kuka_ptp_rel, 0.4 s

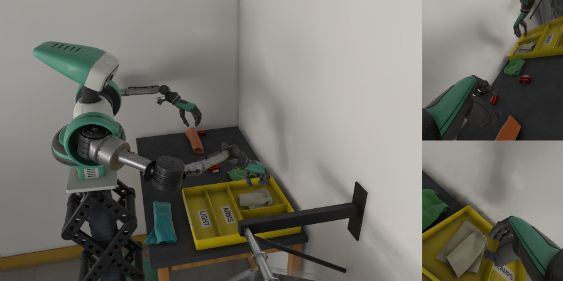R joints 78 40 -90 82 48 -46 50, 633 -149 121, 11 2 -99, 98 16 11, 28, tips 15 25 125, 21 69 125, 4 68 125, -12 69 121, -27 71 109. L joints -27 70 26 113 96 -45 -30, 445 356 184, 21 -14 -97, -80 54 -26, 34, tips 15 -22 124, 21 -71 125, 4 -72 125, -13 -72 122, -28 -74 109. Torso joints 345. Base. Camera 190 -1494 1069, 17 87 -47, 98 -20 -3

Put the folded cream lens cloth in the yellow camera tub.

R: PTP_REL {A1 0.07, A2 2.42, A3 0.23, A4 3.13, A5 0.28, A6 -0.69, A7 -0.28}
L: GRIP(34.8)
